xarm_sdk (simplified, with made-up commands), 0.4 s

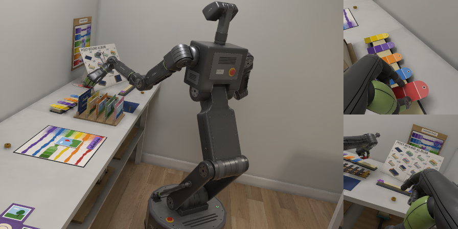R 439 -119 224, -1 58 -82, 64 63 44, 50, tips 15 2 124, 15 91 125, 6 44 74, -10 40 66, -21 39 60. L 575 532 88, 44 33 -83, 61 -79 2, 11, tips 15 -28 125, 15 -64 126, 7 -45 64, -10 -42 57, -22 -41 52. Base. Camera -1339 1183 727, 77 -54 -36, -51 -84 16
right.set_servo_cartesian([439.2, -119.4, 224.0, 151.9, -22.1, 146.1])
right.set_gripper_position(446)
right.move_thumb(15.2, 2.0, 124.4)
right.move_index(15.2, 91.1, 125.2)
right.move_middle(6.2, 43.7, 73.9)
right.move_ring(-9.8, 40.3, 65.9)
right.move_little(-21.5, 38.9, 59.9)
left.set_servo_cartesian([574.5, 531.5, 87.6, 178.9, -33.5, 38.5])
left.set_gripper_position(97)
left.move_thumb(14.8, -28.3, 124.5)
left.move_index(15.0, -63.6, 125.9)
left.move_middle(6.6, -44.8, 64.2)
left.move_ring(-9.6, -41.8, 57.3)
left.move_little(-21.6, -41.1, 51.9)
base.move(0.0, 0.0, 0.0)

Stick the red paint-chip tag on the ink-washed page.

right.set_servo_cartesian([439.2, -119.5, 223.9, 152.0, -22.1, 146.1])
right.set_gripper_position(444)
right.move_thumb(15.0, 2.7, 124.7)
right.move_index(15.2, 91.9, 125.8)
right.move_middle(6.2, 43.7, 73.3)
right.move_ring(-9.8, 40.6, 65.7)
right.move_little(-21.3, 38.9, 60.0)
left.set_servo_cartesian([555.7, 521.2, 146.2, 179.5, -33.6, 21.7])
left.set_gripper_position(0)
left.move_thumb(15.8, -37.8, 122.5)
left.move_index(16.5, -54.1, 123.2)
left.move_middle(6.6, -44.9, 64.0)
left.move_ring(-10.6, -42.7, 56.3)
left.move_little(-21.5, -41.6, 51.3)
base.move(-0.1, 0.1, 0.0)
